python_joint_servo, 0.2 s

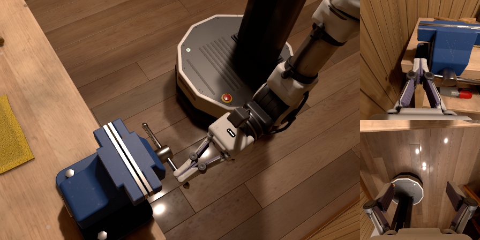R joints 120 0 68 0 -51 0, 679 -247 1000, 0 0 -100, 0 -100 0, 96. L joints 107 38 87 -34 59 0, 705 530 952, 98 8 -20, 8 -100 -1, 0. Torso joints 717. Camera 860 687 1553, -31 -37 -88, -84 54 7
right.servo_j([2.094, 0.000, 1.194, -0.001, -0.898, 0.001])
right.gripper.move(0.096)
left.servo_j([1.864, 0.667, 1.511, -0.594, 1.030, 0.004])
left.gripper.move(0.000)
torso.move(0.717)

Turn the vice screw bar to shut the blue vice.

right.servo_j([2.094, 0.000, 1.192, -0.001, -0.899, 0.002])
left.servo_j([1.834, 0.660, 1.487, -0.587, 1.037, 0.018])
